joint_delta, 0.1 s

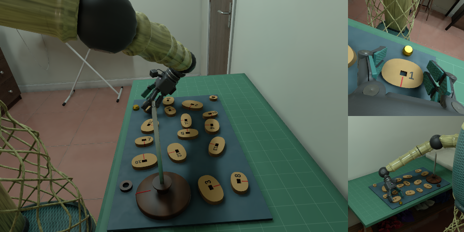R joints 73 -2 67 61 -54 -86 -125, 591 208 34, -71 -1 -70, -2 100 0, 91. Torso joints 817. Camera 653 -638 498, 5 84 -54, 99 -9 -5

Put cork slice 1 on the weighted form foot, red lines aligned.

R501505511509494495508495 T501
